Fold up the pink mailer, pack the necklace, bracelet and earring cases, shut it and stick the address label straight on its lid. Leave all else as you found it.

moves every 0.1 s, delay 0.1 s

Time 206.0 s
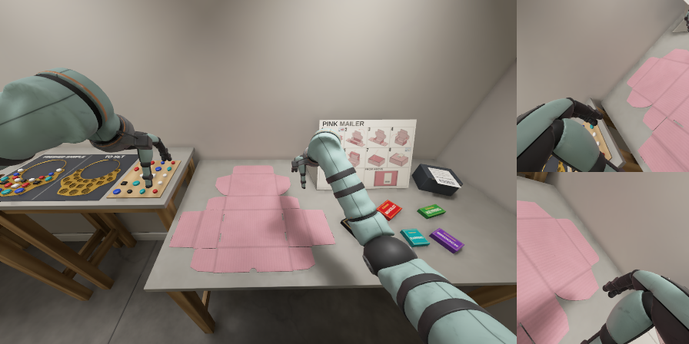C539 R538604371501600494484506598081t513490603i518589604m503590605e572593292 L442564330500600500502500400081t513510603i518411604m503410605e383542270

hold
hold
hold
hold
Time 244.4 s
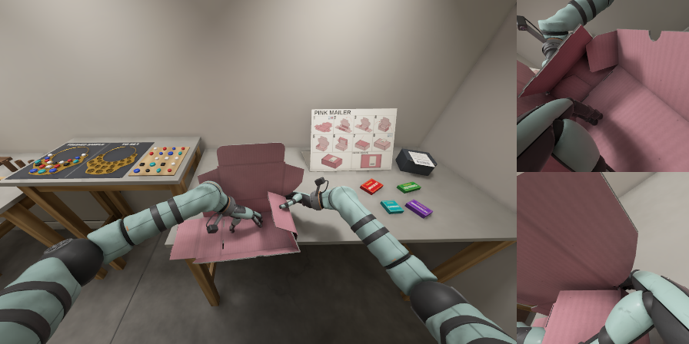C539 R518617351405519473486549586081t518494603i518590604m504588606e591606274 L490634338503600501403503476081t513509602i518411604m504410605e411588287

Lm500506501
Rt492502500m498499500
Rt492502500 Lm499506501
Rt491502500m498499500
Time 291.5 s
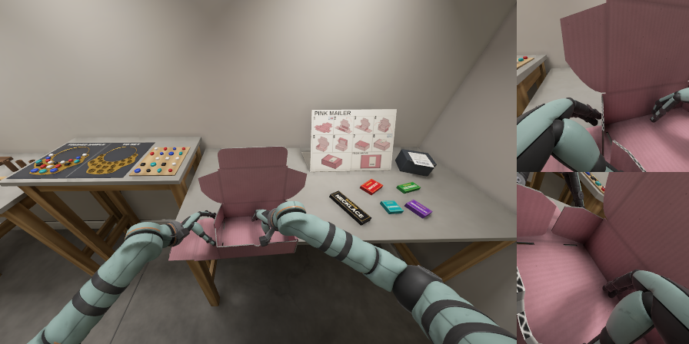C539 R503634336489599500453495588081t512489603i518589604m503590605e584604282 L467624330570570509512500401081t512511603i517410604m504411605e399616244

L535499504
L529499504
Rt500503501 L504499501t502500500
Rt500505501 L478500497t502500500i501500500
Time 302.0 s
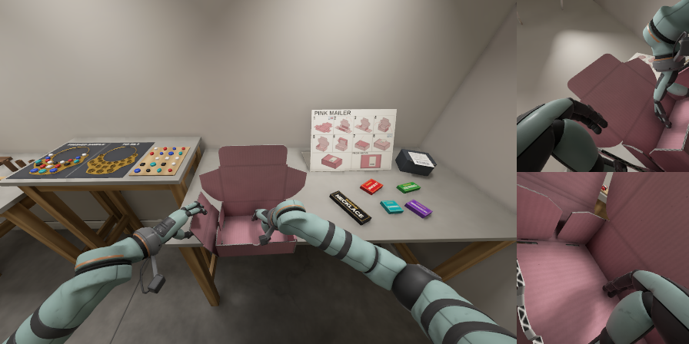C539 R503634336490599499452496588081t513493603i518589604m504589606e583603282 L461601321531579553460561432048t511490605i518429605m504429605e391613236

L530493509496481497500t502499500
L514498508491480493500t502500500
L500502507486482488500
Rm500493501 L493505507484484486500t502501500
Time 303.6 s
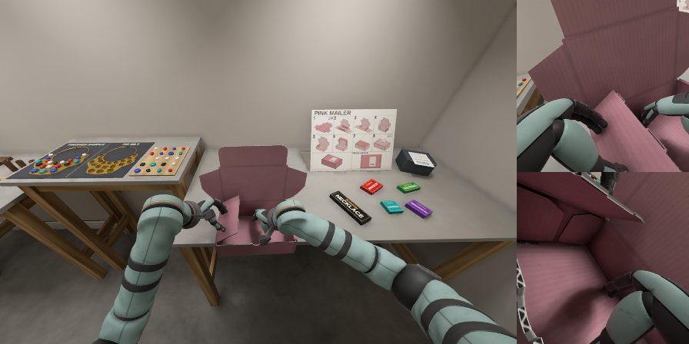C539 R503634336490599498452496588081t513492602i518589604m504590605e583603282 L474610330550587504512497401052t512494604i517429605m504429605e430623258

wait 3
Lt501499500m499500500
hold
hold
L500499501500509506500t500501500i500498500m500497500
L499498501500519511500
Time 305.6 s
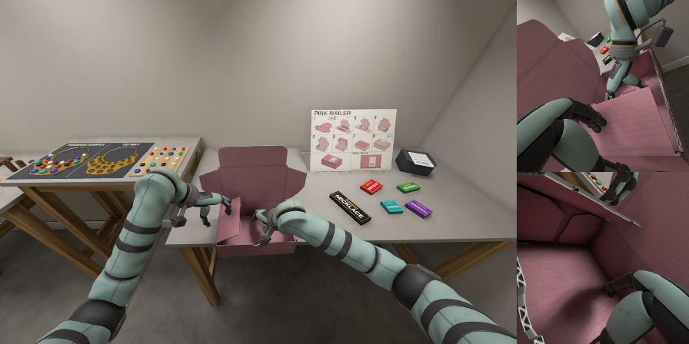C539 R503634336490599499452496588081t513493602i518589604m503590605e583603282 L470610331508600497420505441055t513494604i518426605m504427605e421613270

L497505501509518489500e506510489
L497507501508515482500i500501501e511514485
L497508501508513479500e513514486
L499508502507511479500e513511489
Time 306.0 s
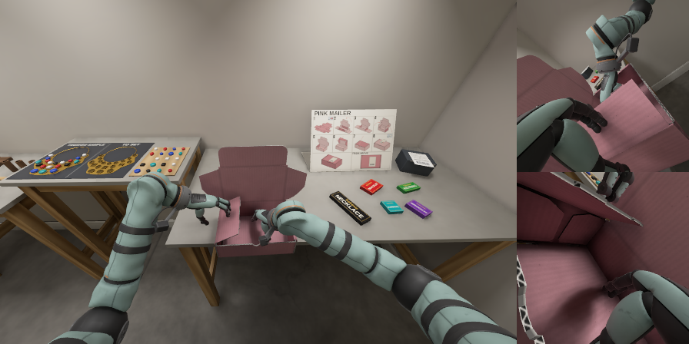C539 R503634336490599499452496588081t513493602i518589604m503590605e583603282 L469612332525596507409526468055t513494604i518427605m504427605e423617266

Rt500501501m500493501 L505507502505508482500
L510505502503506488500e507504497
L512505501500503501500e497498503
L513505501498500512500i500499499e494494508
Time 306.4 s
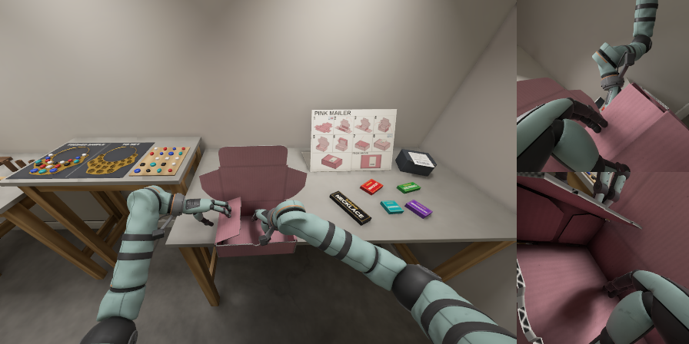C539 R503634336490599499452496588081t513492603i518589604m503589605e583603282 L471614333551585510416552484054t513494604i518428606m504427605e428620263

L512507501497500520500i500498499e494490513
Rm500495502 L510509500495500524500e495487517
L507511501495500525500m499500500
L505512501496500523500
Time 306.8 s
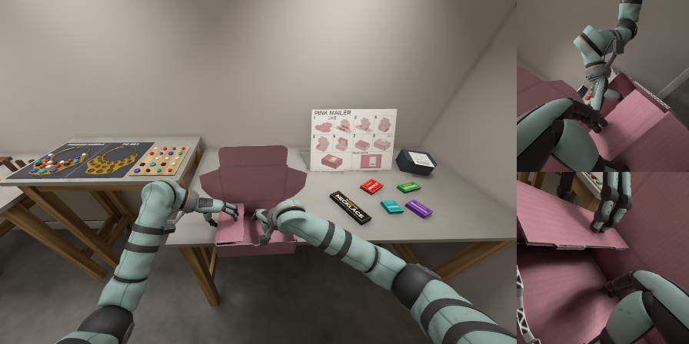C539 R503634336490599498452497588081t513492603i518589604m503589605e583603282 L475618333527596505406527482055t513494604i518427605m504427605e425616268

L502507500497500514500
L501502500499500505500
L500500500m500500501
hold
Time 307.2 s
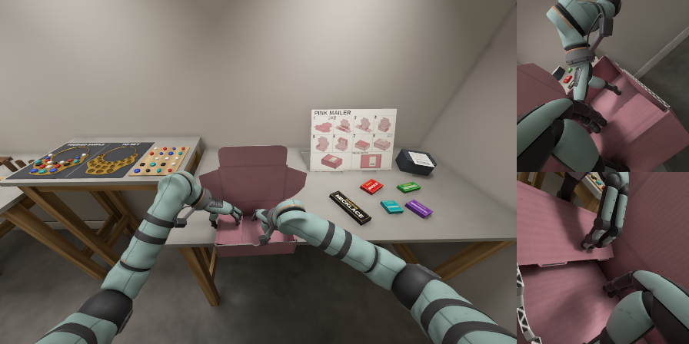C539 R503634336490599498452497588081t513493603i518589604m504589605e583603282 L475622333505600501402505482056t513495604i518426605m503427605e423612273

Lm500500501
hold
Rm499495501
hold
Lt500499500i500502500
L499505500499500502500t500494500i500506500m500505500
L497514500498500506500
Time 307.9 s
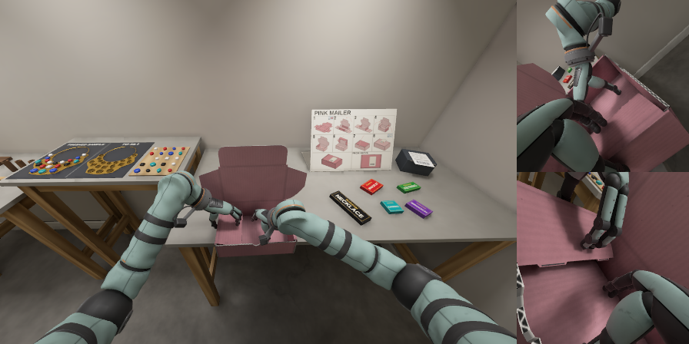C539 R503634336490599498452497588081t513493603i518589604m503589605e583603282 L475622333505600501402505482055t513494604i518427605m503427605e423612273

L496515500499500507500t500495500i500506500m501500500
L496509500499500505500t500495500i500505500m500498500
L497503500i500500501m500498500
Rm499496502 L497500500t500496500
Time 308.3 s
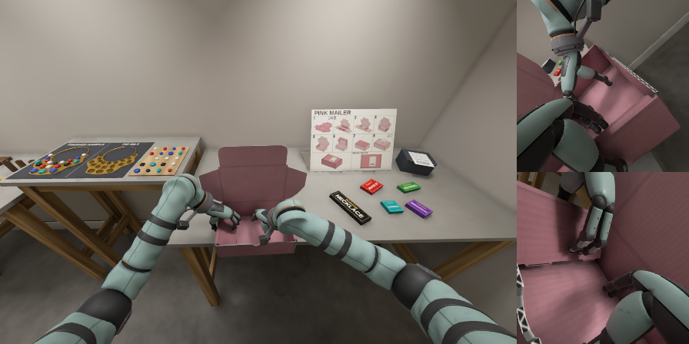C539 R503634336490599498452497588081t513493603i518589604m503589605e583603282 L473627333497600499402497482045t513488604i518433605m503428605e423612273

Rt499502500 L497499500t500496500
L497500500
L497500501t499497500i500499499
Rt499501500 L496500501500500499500t499497500
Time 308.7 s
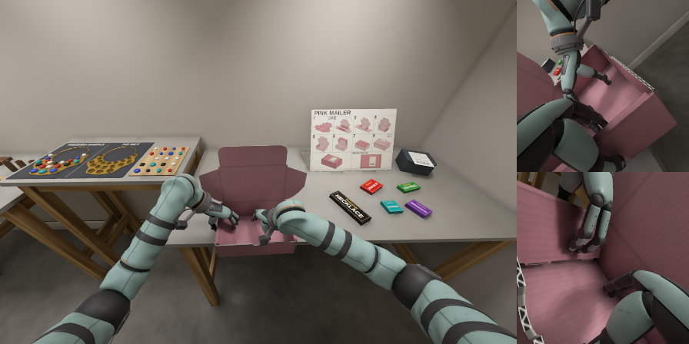C539 R503634336490599498452497588081t513493603i518589604m503590605e583603282 L472627333497600499402497482043t513484604i518430606m503427605e422612273

L496500500501500498500t500497500i500498500
L496499500t500497500
L496498501500499499500t500497500m500501500e502502498
L497497501500499499500t500497500i499500500m500501500
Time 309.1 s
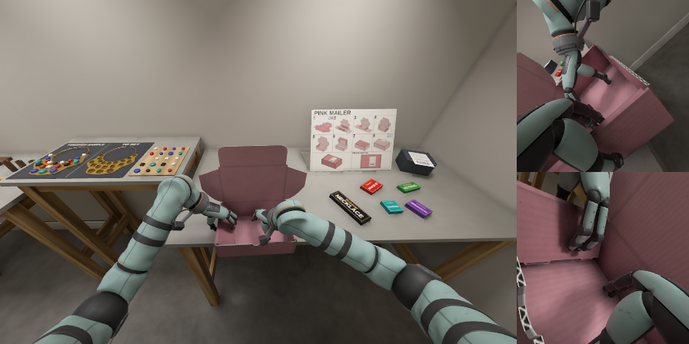C539 R503634336490599498452496588081t513493603i518589604m503590605e583603282 L470627333499600500402499482042t513481604i518426606m503425606e421612272

L498496500500500499500i499499500m500501500
L499496500t500498500m500500499
L499496500t500498500i500499500
Lt500498500i500499500m500501500
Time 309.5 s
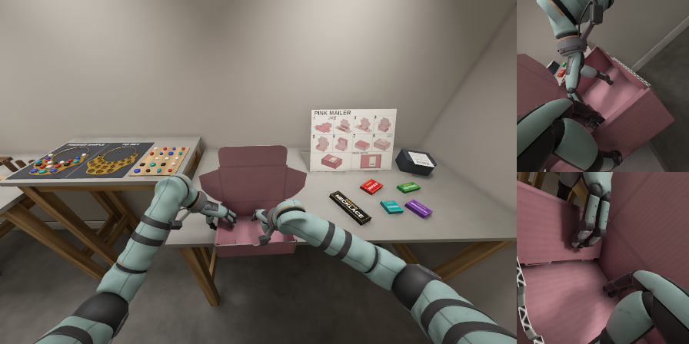C539 R503634336490599498452496588081t513493603i518589604m503590605e583603282 L470625333500600500402500481041t513477604i518424606m503423605e421612272

L500498500t500498500m500501500
Lt500498500i500499500m500501500
Rm500495501 Lm500501500
Lt500498500m500501500
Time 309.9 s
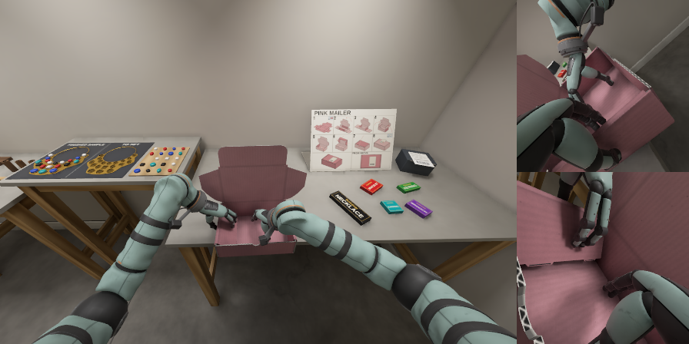C539 R503634336490599498452496588081t513493603i518589604m503590605e583603282 L470625333500600500402500481041t513476604i518423605m503422605e421612272

Lm500501500
Lt500497498i500504500m500503500
hold
Rm499495501 Lt500498499i500504500
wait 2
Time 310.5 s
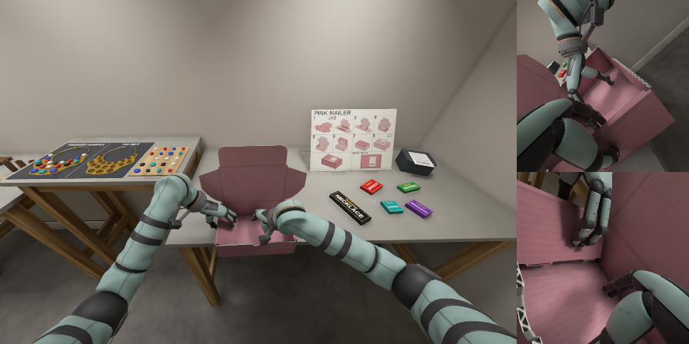C539 R503634336490599498452497588081t513493603i518589604m504590605e583603282 L470625333500600500402500481037t513473603i518424605m503423605e421612272

hold
Lm500503500
Lt500498500
hold
Li500503500
Rm499495502
hold
Lm500503500
L500499500
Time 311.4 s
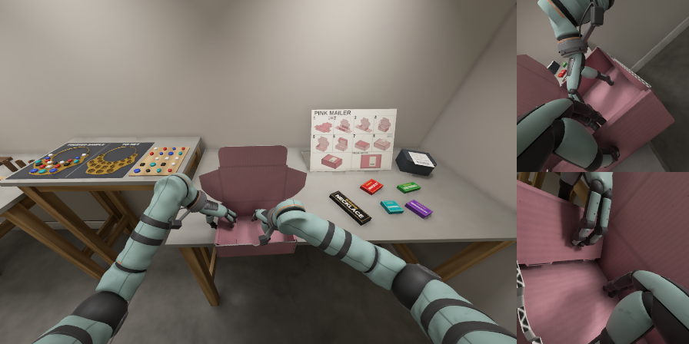C539 R503634336490599498452497588081t513493603i518589604m503590605e583603282 L470625333500600500402500481036t513472604i518425605m503423605e421612272

L500498500t500498499
L501498501
L501498501
Lt500497499
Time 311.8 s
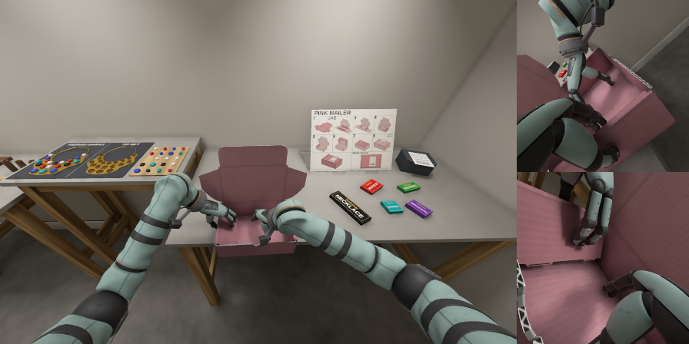C539 R503634336490599498452497588081t513493603i518589604m503590605e583603282 L470624333500600500402500481035t513473603i518426605m504424605e421612272

Lt500495499i500503500
Lt501494499i500504501m500503500
Rm500496502 Lt501493498
Lt501492498i499505500m500504500
Lt501492497i499506500
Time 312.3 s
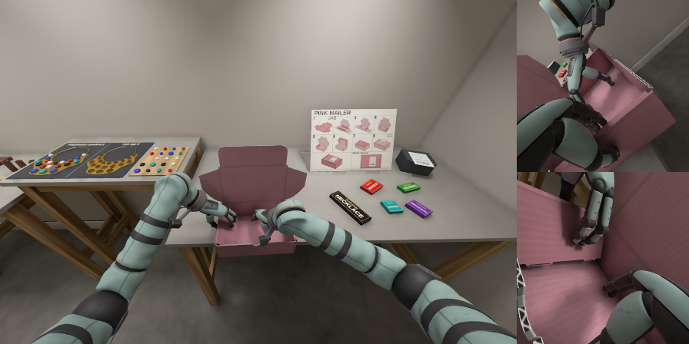C539 R503634336490599498452497588081t513493603i518589604m503590605e583603282 L470624333500600500402500481034t513472604i518427606m504425605e421612272

Lt501491497m500504500
Lt501489497i500506500m500504500
Lt501488496
Rt500501500 Lt501487495i500507499m500504499
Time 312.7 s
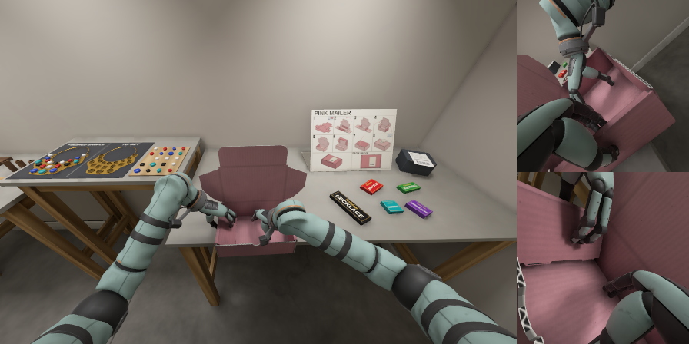C539 R503634336490599499452496588081t513493603i518589604m503590606e583603282 L470624334500600500402500481031t513471603i517429606m504427605e421612272

Lt501485495i500508499m500505499
Lt501484494i500508499m500505499
Rm500496501 Lt502483493i500508499m500505499
Lt502481493i500509499m500505500
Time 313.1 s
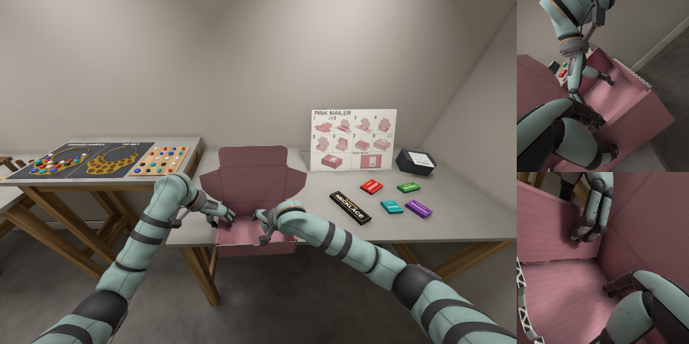C539 R503634336490599499452496588081t513493603i518589604m503590606e584603282 L470624334500600500402500481026t513469603i518432605m504430605e421612272

Lt502480492i500509499m500505500
Lt502479491i500509499m500505500
Lt502478490i499509499m500505499
L504497500t502478490
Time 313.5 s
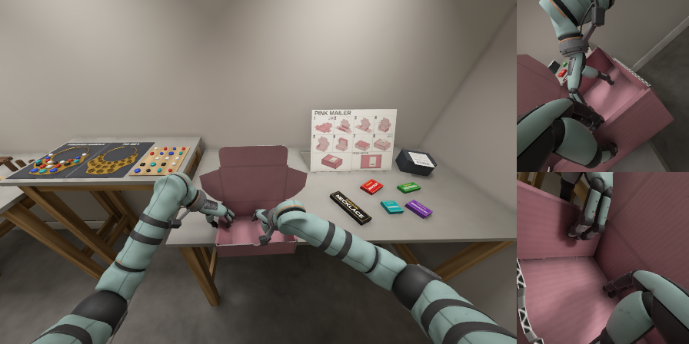C539 R503634336490599499452496588081t513492603i518589604m503589605e584603282 L469624334500600500402500481019t513467603i518437605m504434605e421612272

L504496500t503477489i500508498
L504496501t503475488i500510498m500505499
L503495501t503474487i500511497
Rt502502500 L503494500t503473486m500506499
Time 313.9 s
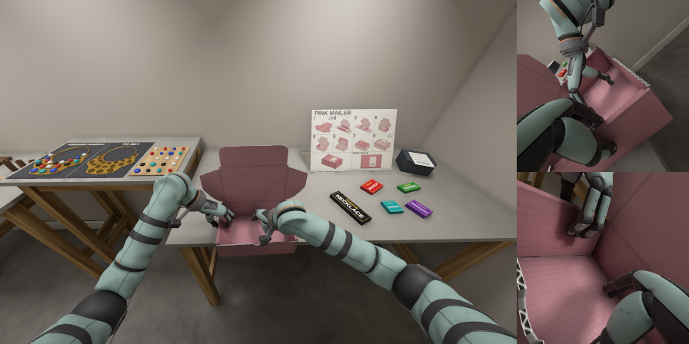C539 R503634336490599499452496588081t512492603i518589604m503589605e584603282 L469624333500600500402500481015t513465603i518439605m504436604e421611272

Li500511497
hold
Rt502502501
Rm502497502 Lt504473485
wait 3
Rt502502500
hold
hold
Rt503501501m502497501
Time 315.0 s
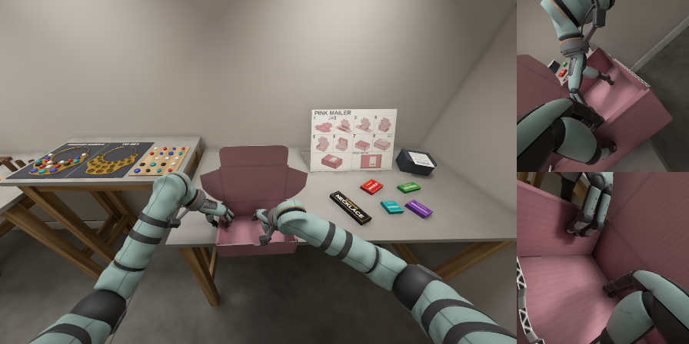C539 R503634336490599499453496588081t513492603i518589604m503590605e584603281 L469624333500600500402500481015t513465604i518439605m504437605e421611272

hold
hold
Rm501498501
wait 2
Rm501499501
L502495500
L502494500
L501494501
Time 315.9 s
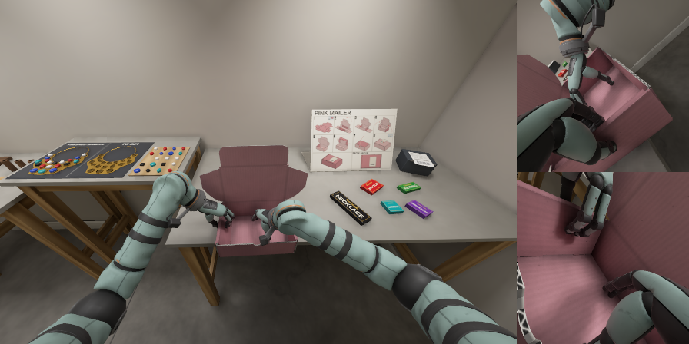C539 R503634336490599499452496588081t513492603i518589604m503589605e584603281 L469624333500600500402500481014t513465603i518439605m504436605e421611272

hold
L502495500
hold
hold
hold
Rm501499501
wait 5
Rt503501500m501500502
hold
hold
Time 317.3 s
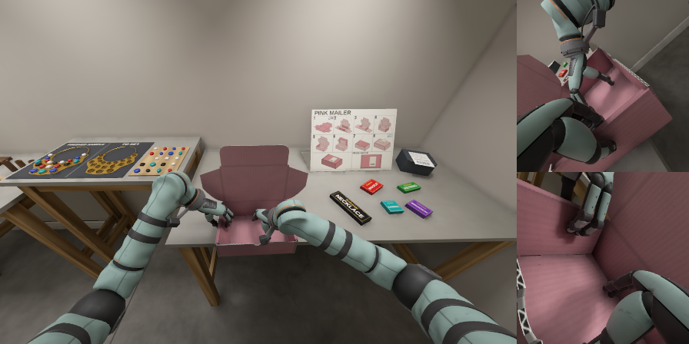C539 R503633336490599499452496588081t513493603i518589604m503589605e583603282 L469623333500600500402500481014t513464603i518439605m504436605e420611272

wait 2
Rm501500501
L501495500
L501494500
Rm501500500
hold
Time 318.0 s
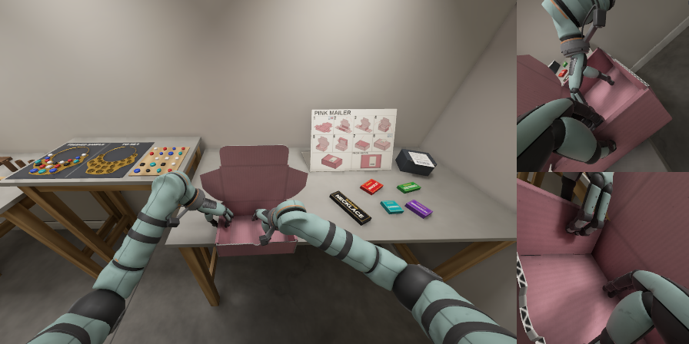C539 R503633336490599499452496588081t513493603i518589604m504590606e584603282 L469623333500600500402500481014t513464603i518438605m504436605e420611272

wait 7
Rt502501500
Rm501500502
hold
hold
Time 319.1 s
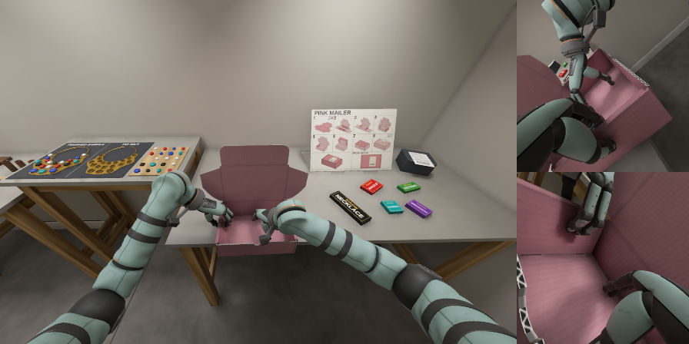C539 R503633336490599499452496588081t513493603i518589604m504590605e583603282 L469623333500600500402500481014t513464603i518438605m504436605e420611272

Rm501499501
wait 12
Rm500499502
hold
hold
Lt505474485i499512498m500507498
Rm501499501
hold
hold
hold
hold
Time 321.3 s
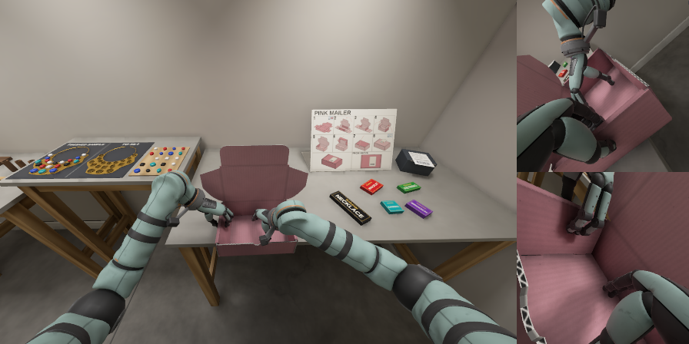C539 R503633336490599499452496588081t513493603i518589604m503590605e584603282 L469623333500600500402500481014t514464603i518438605m504436605e420611272

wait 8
Rm501499500
hold
hold
hold
hold
Rm501498502
hold
hold
hold
hold
hold
Rm501498502
hold
hold
hold
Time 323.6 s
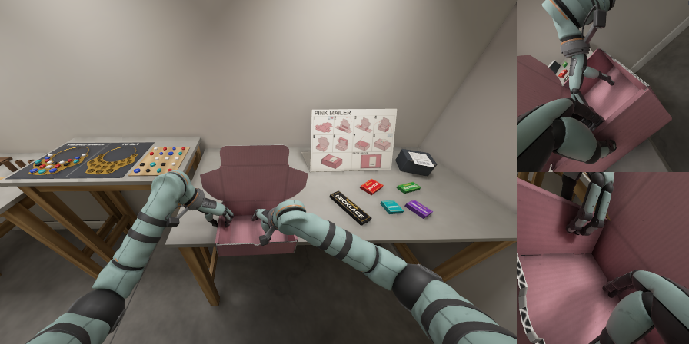C539 R503633336490599499452496588081t513493603i518589604m503590605e583603282 L469623333500600500402500481014t514464603i518438605m504436605e420611272

hold
hold
hold
hold
Rt503501500
hold
hold
hold
hold
hold
hold
hold
hold
hold
hold
hold
Rt502501500
hold
hold
hold
hold
hold
hold
hold
hold
hold
hold
hold
hold
hold
hold
hold
hold
hold
hold
Rm500497501
hold
hold
hold
hold
hold
hold
hold
Rm501497502
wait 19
Rm501497502
hold
hold
hold
hold
hold
hold
hold
hold
hold
hold
hold
Rm501497501
hold
hold
hold
hold
hold
Rm501497502
hold
hold
hold
hold
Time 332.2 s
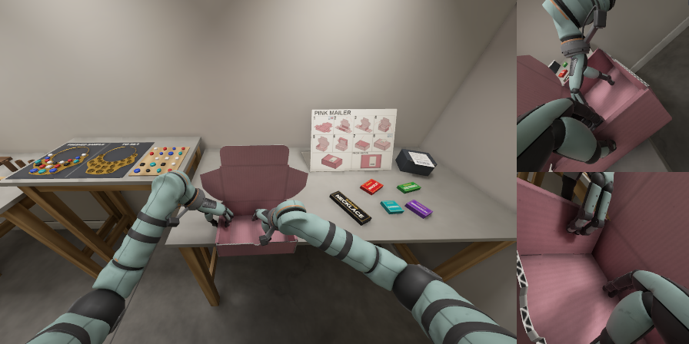C539 R503633336490599499452496588081t513492602i518589604m503590605e584603281 L469623333500600500402500481014t513464603i518438605m504436605e420611272

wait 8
Lt503474485
hold
hold
R495501498495504506500 L502496500
R490495499493508513500 L502498501
R485494499492511517500 L501500500
R483495499492513520500t499498501 L500501499
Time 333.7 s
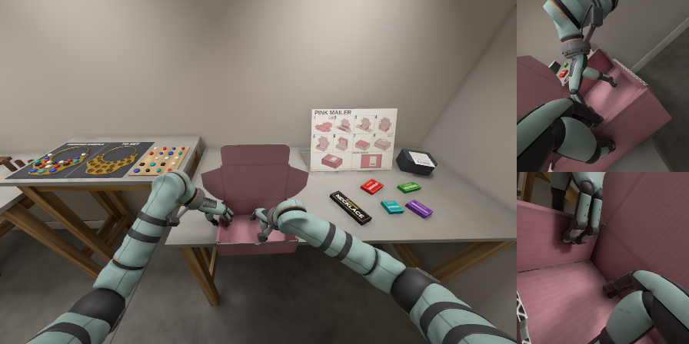C539 R498632335474596493463496593081t515493602i518589604m504587607e582606279 L469623333500600500402500481014t513463603i518437605m504435605e420611272

R482496499493514521500t498497501m499502499 L500500498
R481497499493514521500t498497501
R481498499493513521500t499498500
R481499499493513520500m500501499
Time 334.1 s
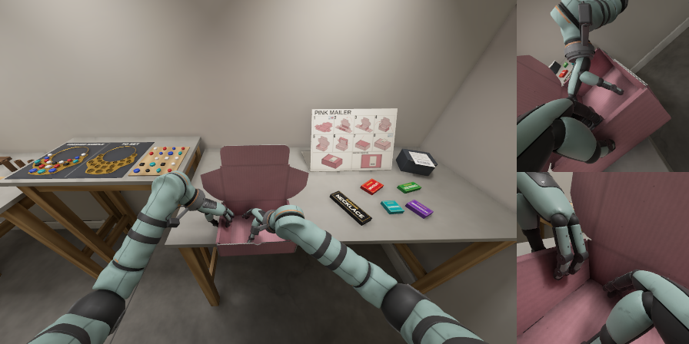C539 R490631335447584492481498598081t513490603i518589604m503589606e578612275 L469623333501600500402501481014t513463603i518437605m504435605e420611272

R477500499495511516500
R474501498497507510500
R479501497499503505500
R486500498
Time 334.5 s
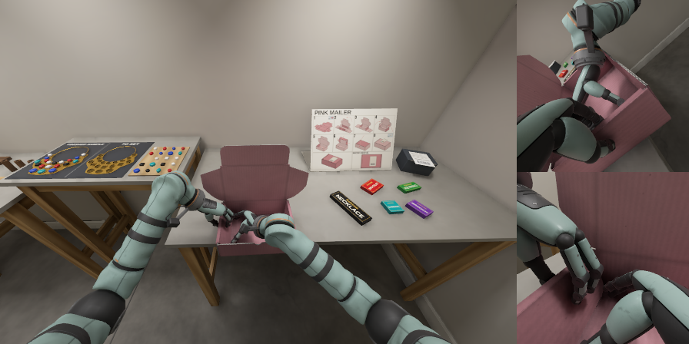C539 R479631335430571494495503600081t513489603i518589604m504589605e569618269 L469623333501600500402501481014t513462603i518437605m504435605e420611271

R490499498
R490499498e494497506
R488500498e496495508
R488500498e495495508
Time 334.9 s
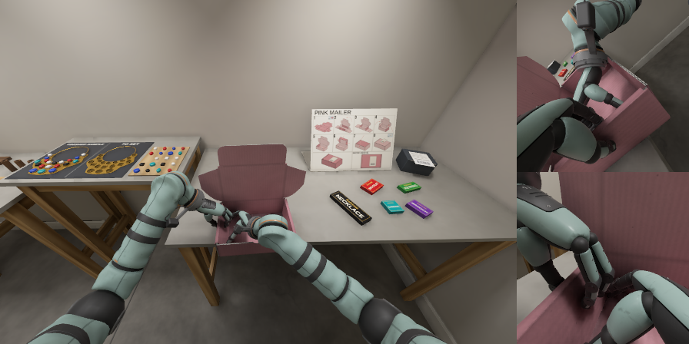C539 R476631335429571495495503600081t510489603i515589604m504589605e565618269 L468624333500600500402500481012t513464603i517440605m503438604e420611271

R491500498t505501501e496496505 Lt505474485i500508498
Ri504500500 Lt505473484i500505499
R497500498t506502501 Lm500501500
Ri504500500 Lt504473484i500508498m500504499
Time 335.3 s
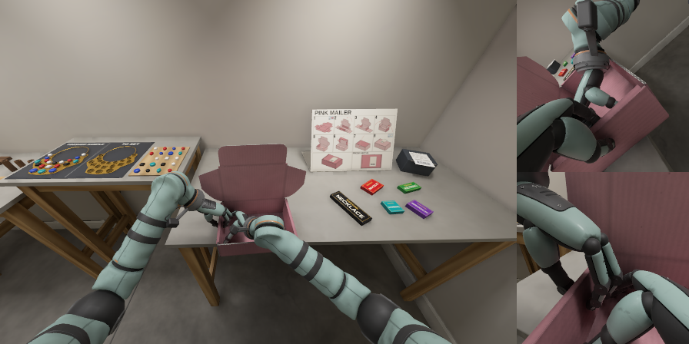C539 R474631335429571495495503600081t511488603i517589604m504589605e565617271 L468624333500600500402500481006t514460602i517443604m504441603e420611271

Rt506503501i504500500 Lt504475485m500505499
Lt503476486
Rt506504502
Ri504501500
Rt506505502m499501500
Rt506505502 Lt504475485
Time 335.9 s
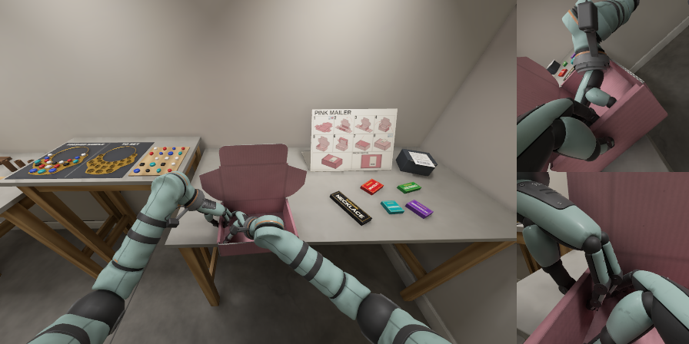C539 R474631335430571495495502600081t512488603i518589604m504590605e565617271 L468624333500600500402500481005t514460602i518443604m503441604e420611271

R508497498m498500500
R524496499t506505502
R533496501502497495500t505503501i501500500 Lt503477486i499511497
R534496501504493488500t498499500i498500500m501500500 Lt503479487i499513497m500508498
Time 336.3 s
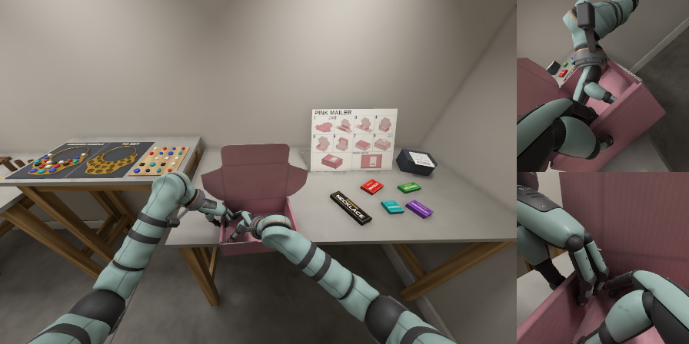C539 R480631335430571495494502600081t517492604i521589604m503590605e569617270 L469624333500600500402500481004t514457602i518440605m503439604e420611271

R530497501505491483500t496497499i497500500 L500501499
R524499501506489479500 L499504500500501500500
R521499501507487478500t497498499 L499505500
R521499501507487478500 L499507500500501501500
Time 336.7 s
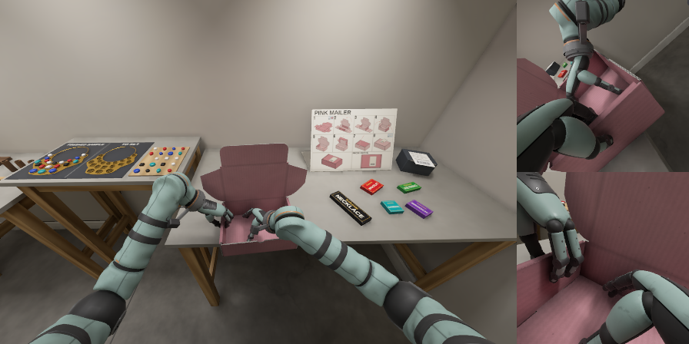C539 R493631336453588493479497598081t514490604i518589604m504590605e579611275 L469625333501600500402501482004t514457602i517440605m503439604e420611271

R521500501506488478500 L499509500500502501500
R520501501506488478500 L498511500t502480488
R515506501505491484500 L498512500t502482489i500515496m501507499
R507512501502495491500
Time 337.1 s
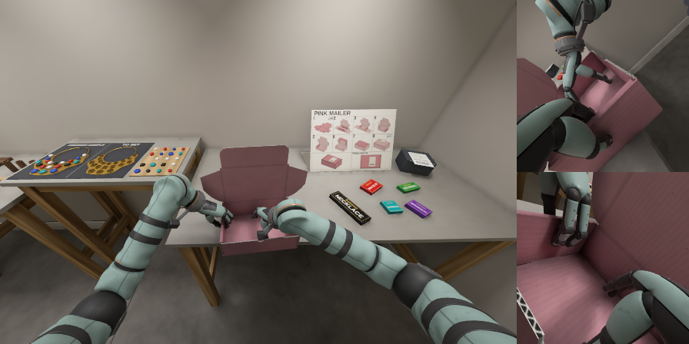C539 R503632337484599497461497592081t513489603i518589604m504590605e583603282 L468626334502600500401502484004t514456601i517440605m503439604e420611272

R502510500
R501507500
hold
Rm499499502
hold
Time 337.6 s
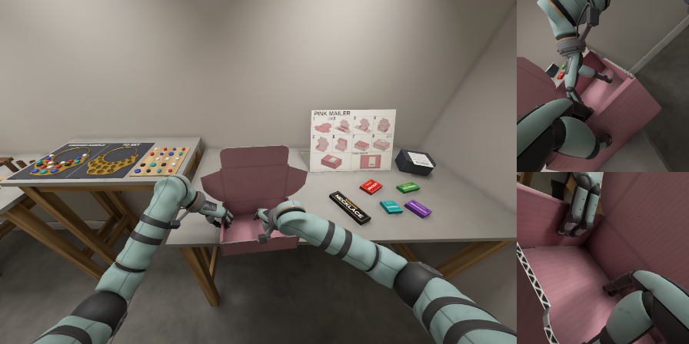C539 R504634338489599499458496591081t513489603i518589604m504590604e584602283 L468626335502600500401502484004t513455601i517440605m504438605e421612272

Rm498499502
hold
Rt499501500m498499502
R505500501499503496500
R512490502500506491500m498498502
R519488503502509485500e498488511
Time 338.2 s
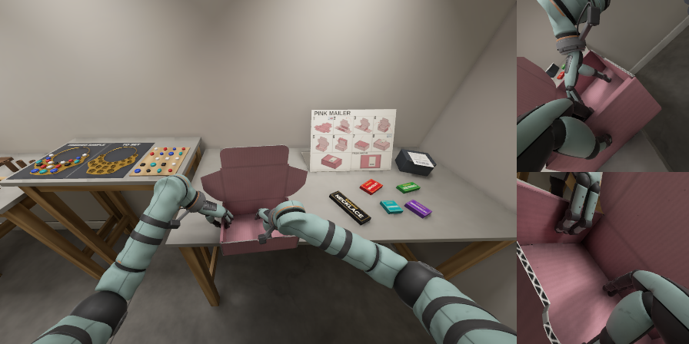C539 R506633338494600500460497592081t513490603i518589604m503591606e584602283 L468626335502600500401502484004t514455601i517440605m504438605e421612272

R525492503504512480500m500499499
R528496504505512479500t500499500m501501499
R528498504505511481500
R523499503504508487500
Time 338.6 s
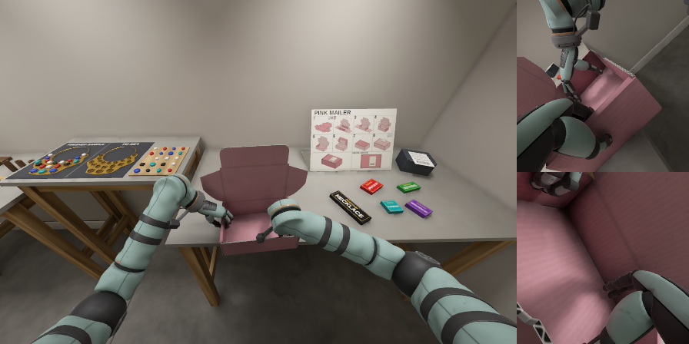C539 R518630339522597505475500597081t513489603i518589604m503589606e583598286 L468626334502600500401502484004t514455601i518440605m504438605e421612272

R516500502
R511500501500501498500
R508500501
R505500501
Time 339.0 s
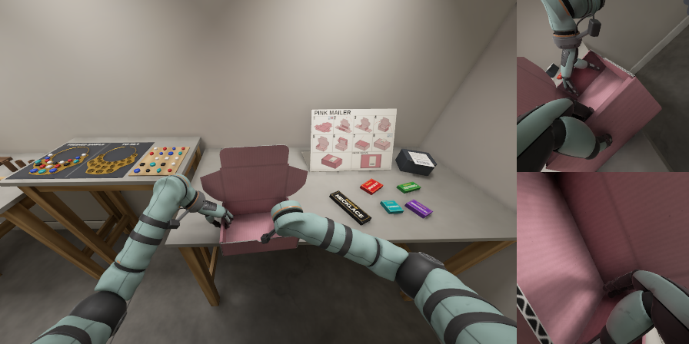C539 R525631340530595506480500598081t513489603i518589604m504590606e584598285 L468626334502600500401502484004t514455601i518440605m504438605e421612272

Rm499500499
hold
Rt497501500
Rm498500500
Rt496501500m497500500
hold
